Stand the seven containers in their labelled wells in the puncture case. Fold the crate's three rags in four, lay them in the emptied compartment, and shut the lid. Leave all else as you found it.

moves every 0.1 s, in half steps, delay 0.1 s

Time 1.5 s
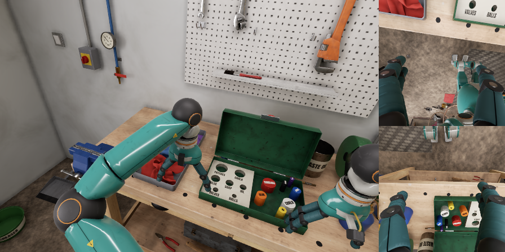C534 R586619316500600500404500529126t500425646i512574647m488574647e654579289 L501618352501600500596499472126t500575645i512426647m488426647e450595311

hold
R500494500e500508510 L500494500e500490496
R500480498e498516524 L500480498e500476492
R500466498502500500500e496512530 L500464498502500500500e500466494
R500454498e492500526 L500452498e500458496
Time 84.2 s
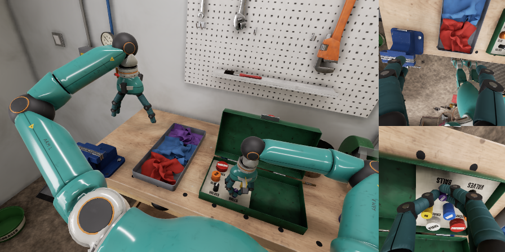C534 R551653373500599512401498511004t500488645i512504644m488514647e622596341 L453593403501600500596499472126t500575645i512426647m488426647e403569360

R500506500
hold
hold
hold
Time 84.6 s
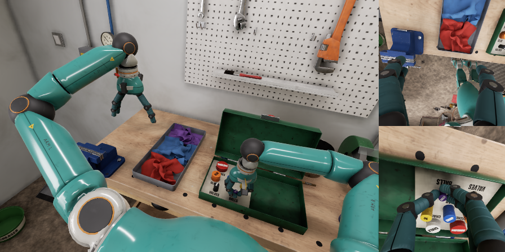C534 R551654373500599512401498511004t500488645i512504644m488514647e622596341 L453593403501600500596499472126t500575645i512426647m488426647e403569360

R500500500t500503499m500495498
Rt500501500m500499500
Rt500498500i500502500m500501500
Rt500497500i500503500m500503500
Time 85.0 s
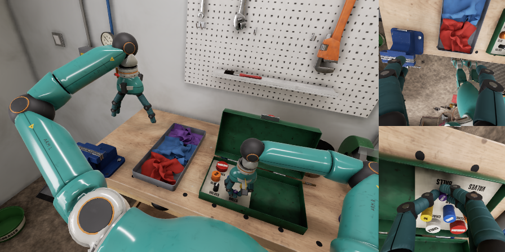C534 R551654373500599512401498511005t500487646i512504644m488515648e622596341 L453593403501600500596499472126t500575645i512426647m488426647e403569360

Rt500496499i500505500m500504499
Rt500493500i500511501m500506499
Rt500495500i500511502m500503500
Ri500509502m500501500
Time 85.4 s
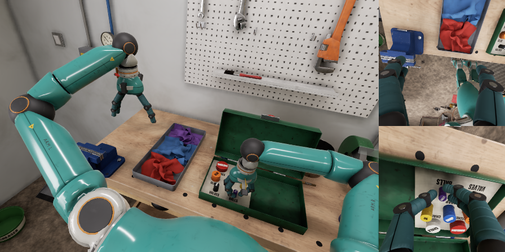C534 R551654373500599512401498511017t500481645i512511645m488519647e622596341 L453593403501600500596499472126t500575645i512426647m488426647e403569360

Ri500505501
hold
Ri500502500
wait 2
R500496500e500490500
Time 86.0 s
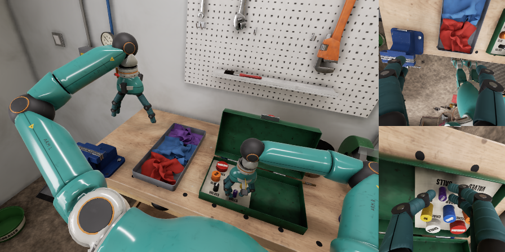C534 R551654373500599512401498511023t500480646i512519646m488520647e622596341 L453593403501600500596499472126t500575645i512426647m488426647e403569360

R500490500
R500482500
R498472500t500499500i500501500
R496462502
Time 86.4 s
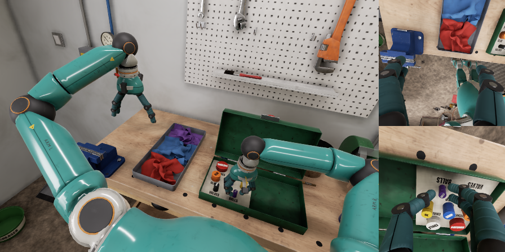C534 R551651373500599512401498511023t500480646i512519646m488520647e622594341 L453593403501600500596499472126t500575645i512426647m488426647e403569360

R492454504t500497500i500503500m500502499
R480448506498496500500t500498500
R466444510494492500500t500496500i500504500m500504500
R458444514494492498500
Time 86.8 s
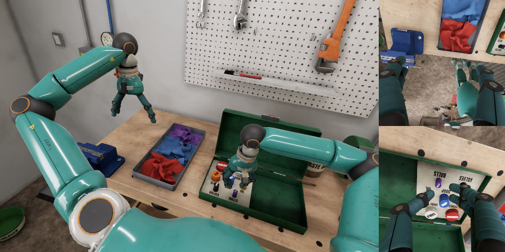C534 R548641374499599510400498509027t500477646i512522646m488521646e620589342 L453593403501600500596499472126t500575645i512426647m488426647e403569360

R454446514494492498500t500496500i500504500m500504500
R454444514494490500500
R454444514494490500500t500496500i500504500m500504500
R454446514496492500500
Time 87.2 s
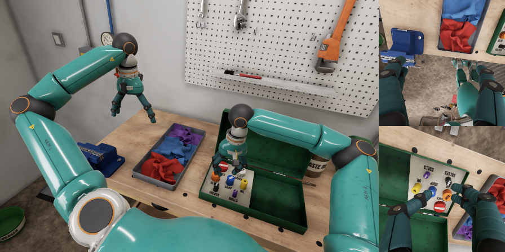C534 R538628377499600505400499502035t500473646i512526646m488525646e609583347 L453593403501600500596499472126t500575645i512426647m488426647e403569360

R456450514496492500500t500497500i500503500m500504500e450470512
R462456512496492498500e452468508
R468462510496494498500t500498500i500502500m500503500
R476470508496496500500
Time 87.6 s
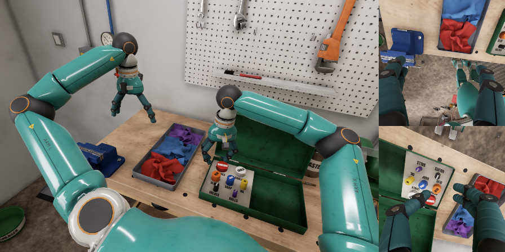C534 R528617379500600502400500496042t500470646i512529646m488529647e598577350 L453593403501600500596499472126t500575645i512426647m488426647e403569360

R480474508
R488484504500498500500i500501500
R492492502500498500500e492484496
R496496502
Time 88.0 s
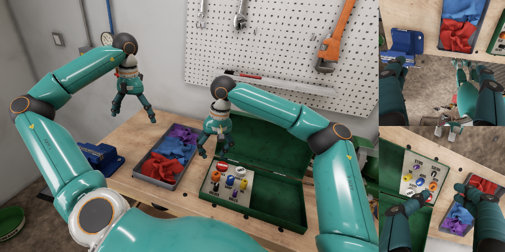C534 R525613380500600500400500494044t500469646i512530646m488530647e592574351 L453593403501600500596499472126t500575645i512426647m488426647e403569360

hold
hold
hold
B500501500
B501503500
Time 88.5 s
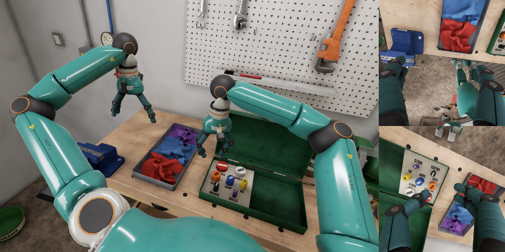C534 R524612381500600500400500494044t500469646i512530646m488530647e591572351 L453593403501600500596499472126t500575645i512426647m488426647e403569360

B503507500
B505512500
B506516500
B507519500
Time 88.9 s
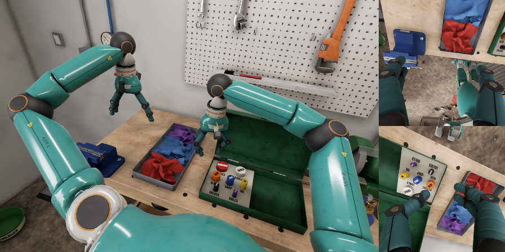C534 R521612383500600500400500494044t500469646i512530646m488530647e589572353 L450593405501600500596499472126t500575645i512426647m488426647e401569362

B508522500
B509524500
B510527499
B511530499
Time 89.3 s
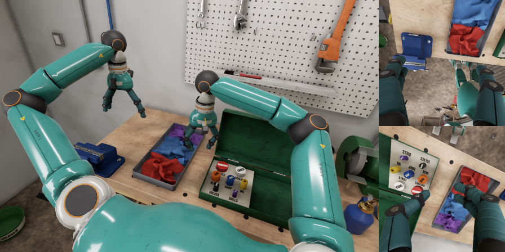C534 R513612390500600500400500494044t500469646i512530646m488530647e581572359 L442593412501600500596499472126t500575645i512426647m488426647e393569368

B512532500
R498500500 B513534500
B513536500
B513537500
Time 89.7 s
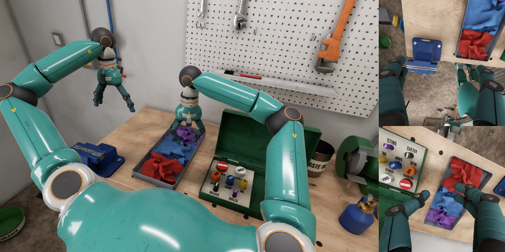C534 R500612399500600500400500494044t500469646i512530646m488530647e569572368 L429593421501600500596499472126t500575645i512426647m488426647e381569377

B514537500
B514538499
B514538499
B514538500
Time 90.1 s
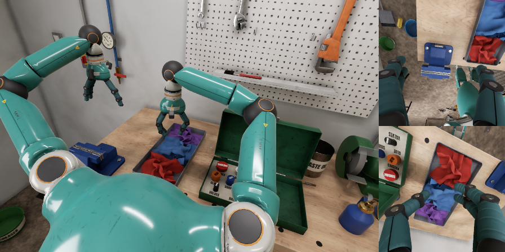C534 R486612410500600500400500494044t500469646i512530646m488530647e555572378 L415593432501600500596499472126t500575645i512426647m488426647e367569388

B514536500
B513535500
B512533500
B512532500
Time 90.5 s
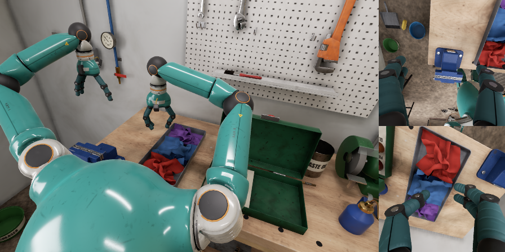C534 R474612419500600500400500494044t500469646i512530646m488530647e541572389 L403593441501600500596499472126t500575645i512426647m488426647e353569398

B511529499
B510527499
B509524500
B508520500
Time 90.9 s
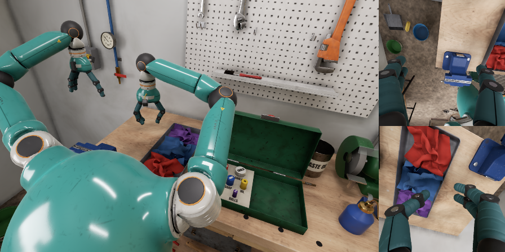C534 R462612428500600500400500494044t500469646i512530646m488530647e530572397 L391593451501600500596499471126t500575645i512426647m488426647e342569407

B506517500
B505514500
B504510500
B502506500
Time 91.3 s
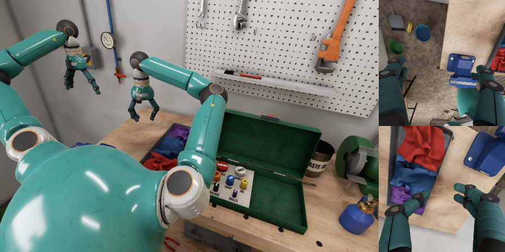C534 R456612433500600500400500494044t500469646i512530646m488530647e523572402 L385593455501600500596499471126t500575645i512426647m488426647e335569412

hold
hold
hold
hold
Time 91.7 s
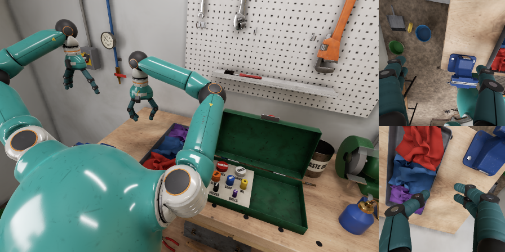C534 R455612433500600500400500494044t500469646i512530646m488530647e522572403 L384593455501600500596499471126t500575645i512426647m488426647e334569413

hold
hold
hold
R502500498 L502500500500498500500
R504502498500498500500 L502502500498496500500t500499500i500501500m500501500
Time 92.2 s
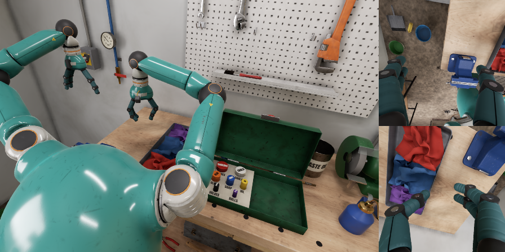C534 R455612433500600500400500494044t500469646i512530646m488530647e522572403 L384593456501600500596499471126t500575645i512426647m488426647e334569413

R508504496500496500500 L504504498498492498500t500495502i500504502m500504502
R510506494500496500500 L508504498498488498500t500497500i500503500m500503500
R514508492500494500500 L510504498496484496500t500492503i500507502m500507502
R520512490500492500500t500501500 L514506496494480496500t500499499i500501499m500501499
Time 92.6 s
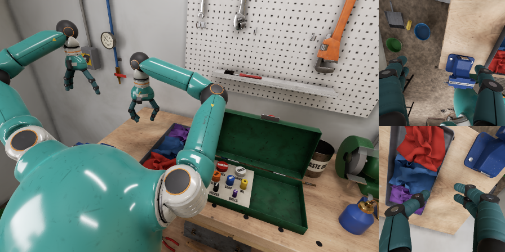C534 R456613432500600500400500492044t500469646i512530646m488530647e524573403 L385593455502600499597498477126t500572646i512429648m488429648e334569413

R524514488500490500500i500499500m500499500 L516508496494476496500t500497500i500501500m500501500
R526514486500488500500 L518510494494472496500t500489502i500508502m500508502
R526516484500488500500t500504499i500497500m500497500 L518510494492470494500t500498499i500503499m500503499
R528518484500488500500t500501500i500498500m500498500 L518510494492470494500t500500499
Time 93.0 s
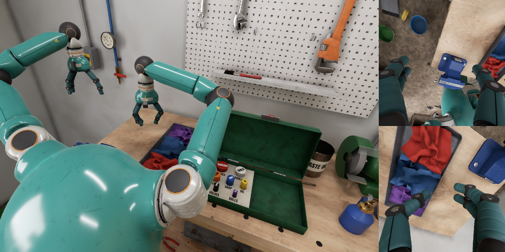C534 R461616430500600501401500484043t500470646i512530646m488530647e529575402 L389595454505600495600494495116t500566647i512433648m488433648e335570414

R530516486500488500500t500503500i500498500m500498500 L518510496492470494500t500502498i500500498m500500498
R528516484498488500500t500500501i500499500m500499500 L520510494492470494500t500499499i500503499m500502499
R528516484498488500500 L520510494492468494500t500497499i500504500m500504500
R528516484500486500500t500501500 L518510494492468494500t500496499i500505500m500505500
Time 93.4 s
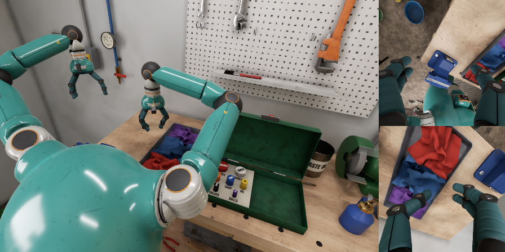C534 R468620426499600500403500475038t500472646i512528646m488528646e536578399 L393597453512599490598490519111t500565646i512437647m488436647e335570415

R530516484500486498500t500500499 L518510494492470494500i500505500m500505500
R530518484500488498500t500502499e530506484 L518510494492470494500t500497500i500505500m500505500
R528516486500488500500t500501500i500499500m500499500 L518510494492470494500t500497500i500505500m500505500
R528516486500488500500t500499500i500500501m500500501 L518510494492470494500t500493500i500505500m500505500
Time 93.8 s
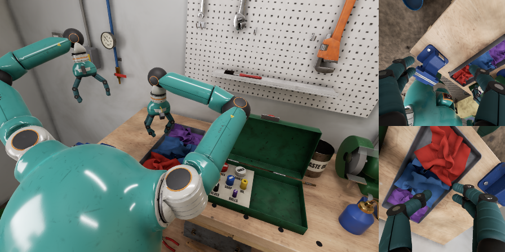C534 R474623423500600500406500465038t500472645i512527646m488527646e543581396 L397599451519598488590488542101t500560645i512443647m488442647e334571414

R528518484500488500500t500503500i500497500m500497500 L520512494492470494500t500497500i500505500m500505500
R528516484500488500500t500501500i500498500m500498500 L520510494494470494500t500494500i500505500m500505500
R528516484498488500500t500504499i500497499m500497499 L518510494492468494500t500498500i500505500m500505500
R528516484498488500500t500501500i500499500m500499500 L516510494492468494500t500494500i500505500m500505500
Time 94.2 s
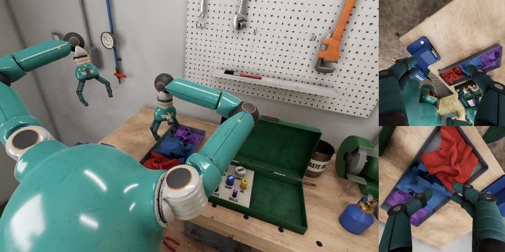C534 R480627419500600501410500457034t500474645i512526647m488526647e550584393 L402602450526596488577488563090t500555645i512448647m488448647e333572413

R526518486500486500500t500500501 L516510494492470494500t500497500i500505500m500505500
R524520488500486500500t500499500 L518510494492470494500t500493500i500505500m500505500e492500490
R522524488500488498500i500499500m500499500 L518512494492472494500t500497500i500505500m500505500e494498490
R522526488500488498500 L520512494492474492500t500494500i500505500m500505500
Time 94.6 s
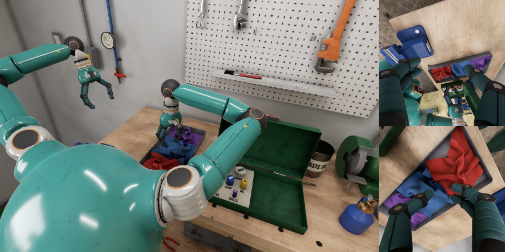C534 R486631416499600500415500448033t500475646i512525647m488525647e555587389 L406604449533594488559489580079t500550645i512454647m488454647e331572412

R520528488500490500500 L522516494490480490500t500493500i500505500m500505500
R518528490500490500500 L524520494490484490500i500505500m500505500
R516532492500490500500t500503499i500497499m500497499 L526520492490486490500t500496500i500505500m500505500
R514534492500490500500t500501501i500499500m500499500e514510486 L524520492490488488500t500495500i500505500m500505500
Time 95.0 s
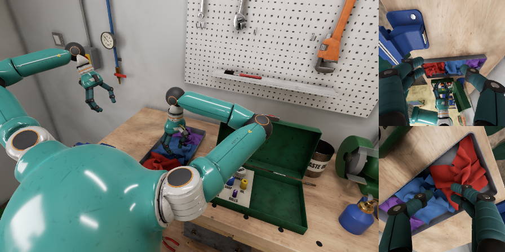C534 R491637413500600500419500441032t500475645i512524647m488524647e560591386 L411608447541591488544492589066t500542645i512460647m488459647e330573411

R510536492500490500500t500502500i500498500m500498500e514514488 L522520494490488488500t500495500i500505500m500505500
R510534494500490500500t500500501i500500501m500500501e510518492 L520520494490488490500t500495500i500505500m500505500
R510532494498492500500 L518520494490488492500t500495500i500504500m500504500
R508526496500494500500i500501500m500501500 L516514494492490492500t500496500i500503500m500503500
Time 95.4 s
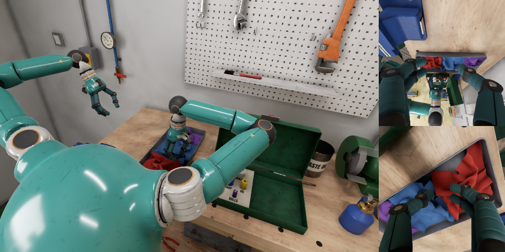C534 R493645412500600500424500435029t500476645i512522647m488522647e563594383 L416612446549586485535496594055t500537645i512465647m488465647e329575411

R504520496500494500500 L512510496494492494500t500486497i500510498m500510498
R504516496500494500500 L510510498496494496500t500497500i500503500m500503500
R504512498 L508506498498496496500t500492499i500507499m500507499
R502506500 Lt500504501i500497501m500498501
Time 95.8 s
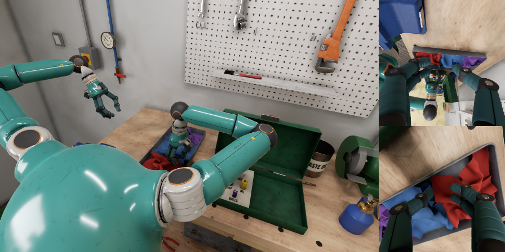C534 R495650411500600500427500431030t500476646i512523647m488523647e564597382 L420615445554583484529500596038t500527644i512472646m488472646e329576411

R500502500 L500502500
hold
L500500500m500498500
hold
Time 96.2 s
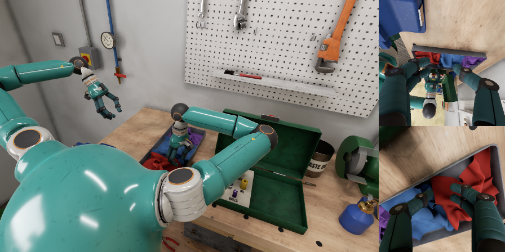C534 R495651411500600500428500431030t500476646i512523647m488523647e564598382 L420615445555582484528500596044t500531645i512470647m488470647e328576410

hold
R500502500
R500506500
R500512500
R500516500
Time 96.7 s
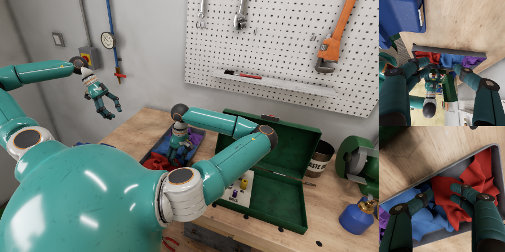C534 R495652411500600500428500431030t500476646i512523647m488523647e564598382 L420615445555582484528500596044t500531645i512470647m488470646e328576410

R500522500
R500524500
R500522500
R500518500
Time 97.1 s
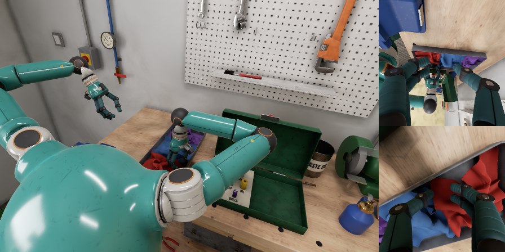C534 R495657411500600500428500431030t500476646i512523647m488523647e564601382 L420615445555582484528500596044t500531645i512470647m488470646e328576410

R500514500
R500508500
hold
hold
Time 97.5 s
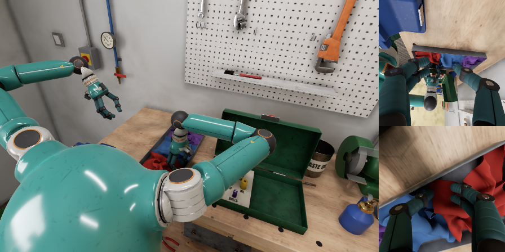C534 R495659411500600500428500431030t500476646i512523647m488523647e564602382 L420615445555582484528500596044t500531645i512470647m488470646e328576410

hold
R500502500
R500504500
R500506500
R500506500
R500506500
